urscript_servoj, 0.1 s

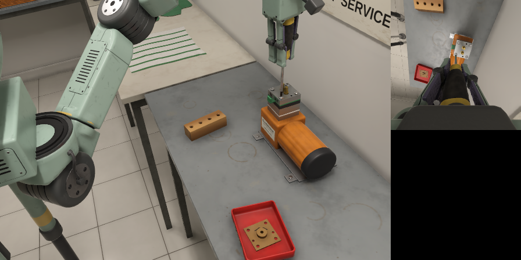R joints -47 122 78 70 -118 -110 -135, 757 49 276, 0 -1 -100, 97 23 0, 24. Torso joints 617. Base. Camera 375 -552 665, 19 74 -64, 93 -34 -11
servoj([-0.8240, 2.1327, 1.3682, 1.2251, -2.0669, -1.9126, -2.3518])
rq_move(204)
set_torso([0.617])
set_base([0.000, 0.000, 0.0000])

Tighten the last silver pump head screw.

servoj([-0.8298, 2.1158, 1.3633, 1.2468, -2.0556, -1.9039, -2.3455])
rq_move(255)
set_base([0.000, 0.000, 0.0001])
